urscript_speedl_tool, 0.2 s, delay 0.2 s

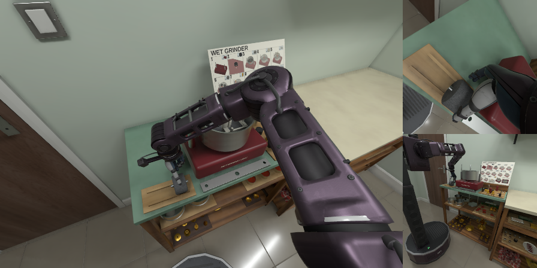R -86 497 275, 30 86 -42, -30 50 81, 80, tips 13 -7 104, 20 85 106, 6 86 105, -8 34 55, -18 33 50. Base. Head -8 46. Camera 1390, 0 72 69, 100 0 0

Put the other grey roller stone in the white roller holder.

speedl(in_tool([0.001, 0.001, 0.028, 0.00, 0.00, 0.00]), a=5)
rq_move(2)
set_thumb([0.000, 0.000, 0.000])
set_index([0.000, 0.000, 0.000])
set_middle([0.000, 0.000, 0.000])
set_ring([0.000, 0.000, 0.000])
set_little([0.000, 0.000, 0.000])
set_base([0.000, 0.000, 0.00])
set_head([0.00, 0.00])
